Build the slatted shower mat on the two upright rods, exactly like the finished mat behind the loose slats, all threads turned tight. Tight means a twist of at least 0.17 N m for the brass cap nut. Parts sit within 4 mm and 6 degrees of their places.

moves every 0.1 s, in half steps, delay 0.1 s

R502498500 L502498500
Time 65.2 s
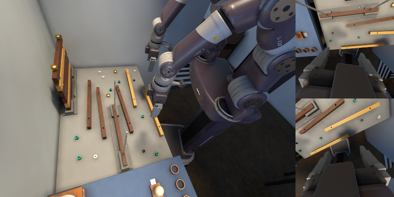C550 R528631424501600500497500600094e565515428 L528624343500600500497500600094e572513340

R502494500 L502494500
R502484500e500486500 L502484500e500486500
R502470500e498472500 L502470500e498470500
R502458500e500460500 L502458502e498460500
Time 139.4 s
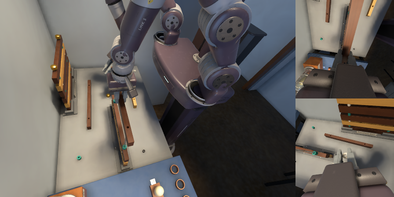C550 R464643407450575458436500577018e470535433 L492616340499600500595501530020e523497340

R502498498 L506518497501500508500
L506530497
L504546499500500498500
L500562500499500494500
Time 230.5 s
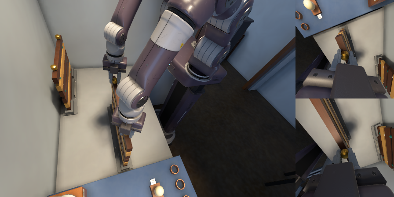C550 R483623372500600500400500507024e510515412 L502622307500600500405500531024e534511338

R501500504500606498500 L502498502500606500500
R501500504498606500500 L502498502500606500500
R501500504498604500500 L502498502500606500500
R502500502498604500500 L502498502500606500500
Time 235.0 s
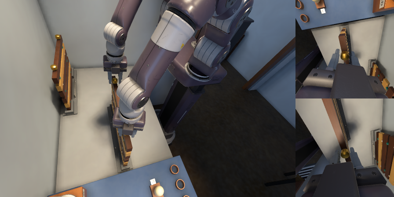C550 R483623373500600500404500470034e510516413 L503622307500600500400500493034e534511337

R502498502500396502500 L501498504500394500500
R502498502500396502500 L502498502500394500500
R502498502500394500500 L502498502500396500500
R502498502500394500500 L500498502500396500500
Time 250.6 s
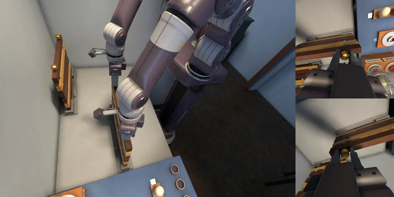C550 R483624372500600500518500402034e510517413 L502623307500600500496500400024e534512337

hold
hold
hold
hold
hold
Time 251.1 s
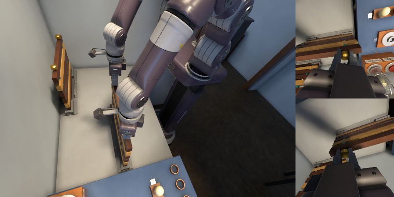C550 R483624372500600500518500402024e510517413 L502623307500600500496500400025e534512337

R501498504500520500500 L502498502500520500500
R501498504500562500500 L502498502500562500500
R501498504500592500500 L502498502500594500500
R501498504498602500500 L502498502500604500500
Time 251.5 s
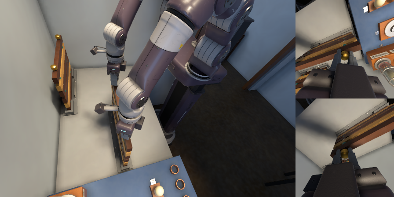C550 R483624372500600500486500401024e510517413 L502623307500600500465500406025e534512337

R501498504498604500500 L502498502500604500500
R501498504498604500500 L502498502502604500500
R501498504498604500500 L502498502502604500500
R501498504498606500500 L502498502500604500500
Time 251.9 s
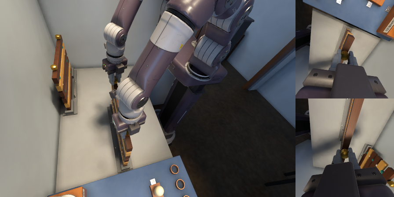C550 R483624373500600500419500441024e510517413 L502623307500600500408500460025e534512337

R501498504500606500500 L502498502500604500500
R502498502500604498500 L502498502500604500500
R502498502498604498500 L502498502500604500500
R502498502498604500500 L502498502500604500500
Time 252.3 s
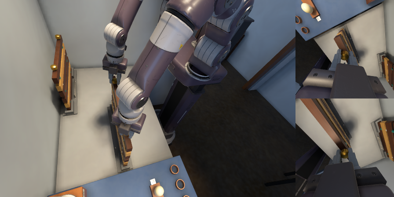C550 R483624373500600500402500518024e510517413 L502623307500600500408500539025e534512337

R502498502498604500500 L502498502500604500500
R502498502498604500500 L502498502500604500500
R502498502498604498500 L502498502500604500500
R502498502498604498500 L502498502500606500500
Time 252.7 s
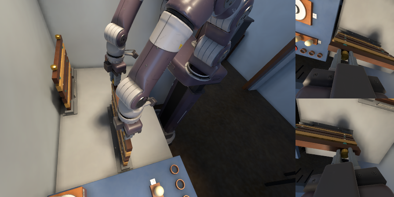C550 R483624373500600500444500583024e510517413 L502623307500600500463500593025e534512337

R502498502498604500500 L502498502502606500500
R502498502498604500500 L502498502502604500500
R502498502498604500500 L502498502500604502500
R502498502498606500500 L502498502500604502500
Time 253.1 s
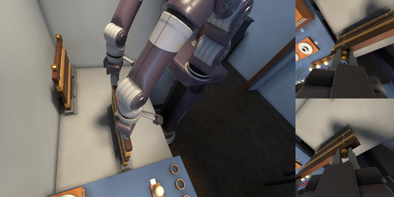C550 R483624372500600501521499598024e510517413 L502623307500600500542500591025e534512337

R502498502498606500500 L502496502500604500500
R502498502498606500500 L502496502500606500500
R502498502498606500500 L502498502500606500500
R501498504498606500500 L502498502500606500500
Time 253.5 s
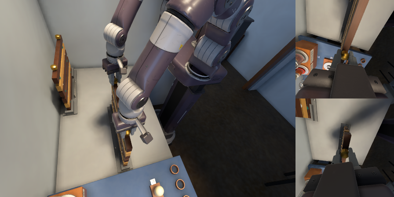C550 R483624372501600500585499553025e510517413 L502623307500600500594500533025e534512337

R499498504500584500500 L502498502500586502500
R501500504500542500500 L502498502500542500500
L502498502500512500500
hold
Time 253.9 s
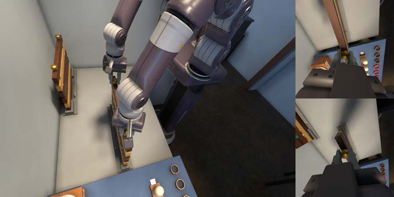C550 R483624373500600500600500507024e510517413 L502623307500600500599500485025e534512337

hold
R502498502500524500500 L501498504500522500500
R502498502500542500500 L501498504500540500500
R502498502500528500500 L502498502500528500500
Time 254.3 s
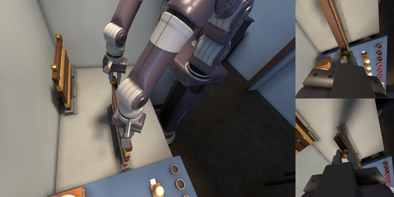C550 R483624373500600500600500491025e510517413 L502623307500600500595500470025e534512337

R500498502500510500500 L502498502500510500500
hold
hold
R502498500498502502526 L502498502498502500526
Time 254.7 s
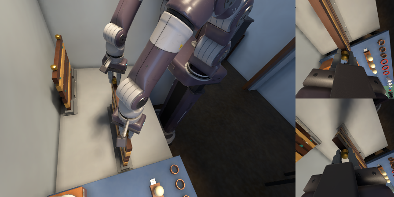C550 R483624373501600500599499487024e510517413 L502623307500600500594500466024e534512337

hold
R502500502500500500500
hold
R501492504 L502490502
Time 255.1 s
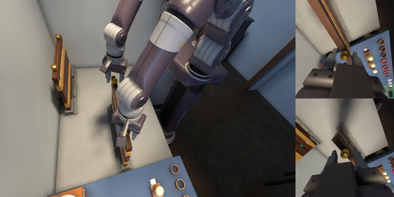C550 R483624372500600500599500487050e510517413 L502623307500600500594500466050e534512337

R501480504 L502476502
R501468504 L501462504500500502500
R501458504 L501450506
R498462514 L499450524498500502500
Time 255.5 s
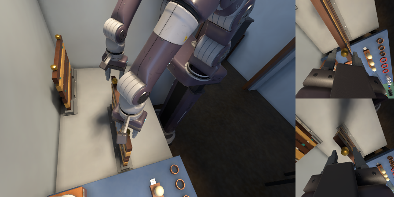C550 R483618373500600500599500487050e511513415 L502616308499600499594500465050e537507340

R491476533500502500500 L493456550
R484492556502500498500 L492462568500498498500
R477502578502494498500 L492468572503496496500
R475506579500494500500 L494474558
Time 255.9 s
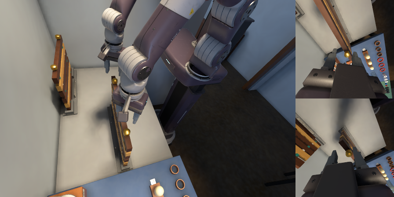C550 R479615384501600500599499488050e510509422 L501607320500600499594500467050e540501349

R478506570498498502500 L497482538502502500500
R484502554500502502500 L501490522502504500500
R493500535502504500500
R497500518502504500500
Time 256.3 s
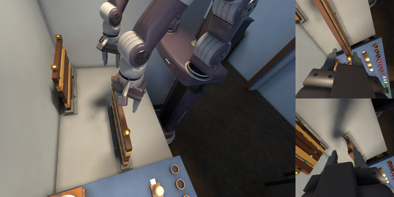C550 R476616395501600499599499488050e508507428 L500605326500600499594500465050e541499352

R499500508
hold
R502498502
hold
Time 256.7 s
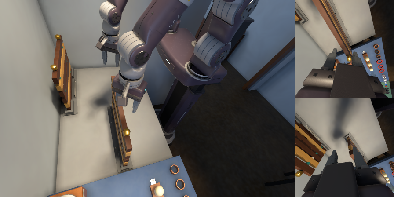C550 R475616396501600500599499487050e508507428 L500605325500600500594500465050e541499352

hold
hold
hold
hold
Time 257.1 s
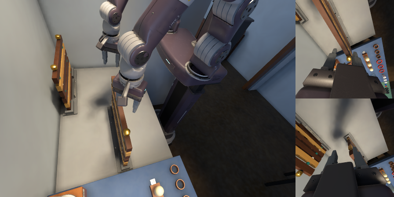C550 R475616396500600500599500487050e508507428 L500605325500600500594500465050e541499352

hold
hold
hold
hold
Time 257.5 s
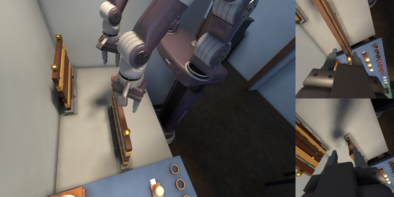C550 R475616396500600500599500487050e508507428 L500605325500600500594500465050e541499352

done
